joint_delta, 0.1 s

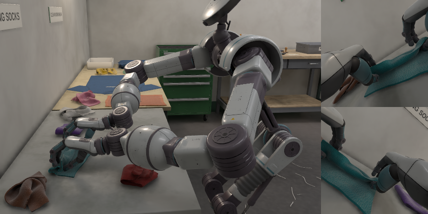R joints 105 24 -103 103 -7 -80 103, 823 63 835, 62 0 -78, 78 0 62, 21, tips 21 37 153, 30 79 155, 6 79 155. L joints 82 60 -74 109 -13 -40 89, 830 252 834, 61 -8 -79, -78 11 -62, 21, tips 21 -37 153, 30 -78 155, 6 -79 154. Torso joints 393. Base. Camera 586 1332 1394, -12 -95 -30, -99 12 1

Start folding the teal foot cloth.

R504502504504526503491501t500499500i500501500m500501500 L512504491505532497481503t500502500i500500500m500500500 B500500500
